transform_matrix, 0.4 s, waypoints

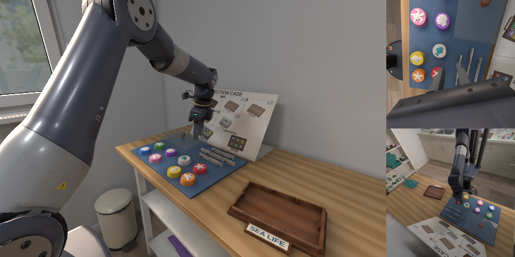R 581 213 132, -1 20 -98, 90 42 8, 30. Base. Camera 142 -275 388, 61 72 -33, 75 -66 -3
matrix: -0.431 0.903 -0.006 0.581 0.884 0.423 0.198 0.213 0.181 0.079 -0.980 0.132; gripper: 0.030
base: 0.000 0.000 0.000

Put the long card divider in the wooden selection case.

matrix: -0.037 0.998 0.058 0.660 0.938 0.015 0.346 0.203 0.345 0.068 -0.936 0.086
